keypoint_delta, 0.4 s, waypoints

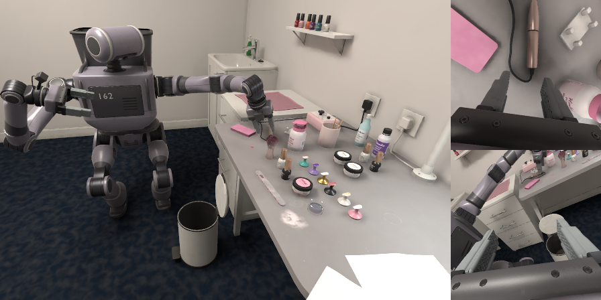R -474 324 851, 90 27 34, 26 27 -93, 94. L 181 433 932, 36 90 23, 92 -30 -26, 51. Camera 1229, 2 50 86, 100 -4 0

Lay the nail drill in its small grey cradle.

R500500500 L526491536470504554462489532
